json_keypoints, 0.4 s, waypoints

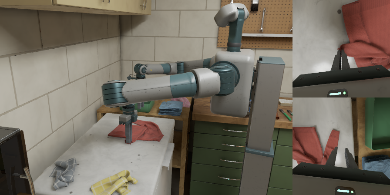R 632 -179 101, 0 0 -100, -9 -100 0, 31. L 547 159 20, 0 1 -100, -1 -100 -1, 4. Base. Camera -35 1243 665, 38 -87 -30, -91 -40 1
{"right": {"points": [631.7, -178.6, 221.1, 634.1, -153.6, 101.1, 629.4, -204.4, 101.2]}, "left": {"points": [548.0, 158.0, 139.6, 547.2, 146.6, 19.5, 547.6, 170.6, 19.7]}, "base": [0.0, 0.0, 0.000]}

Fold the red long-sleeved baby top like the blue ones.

{"right": {"points": [631.2, -178.5, 221.5, 633.9, -153.4, 101.5, 629.0, -204.3, 101.6]}, "left": {"points": [549.1, 146.2, 187.5, 550.6, 133.4, 67.5, 546.9, 158.2, 67.4]}, "base": [0.1, -0.4, 0.000]}
